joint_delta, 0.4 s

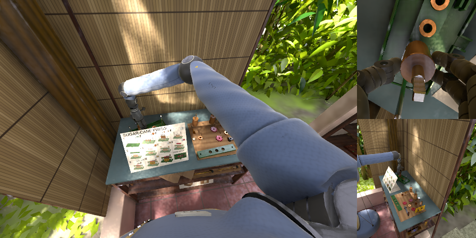R joints 90 -1 -115 69 -66 9 -54, 837 148 114, 0 0 -100, -82 -57 0, 41, tips 0 -32 176, 15 32 178, -15 31 178. Torso joints 872. Base. Head -13 46. Camera 139 -20 868, 68 -15 -72, -22 -98 0

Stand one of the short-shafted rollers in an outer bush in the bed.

R499500499499501499499504t500498500i500503500m500503500 B500500500 E501500
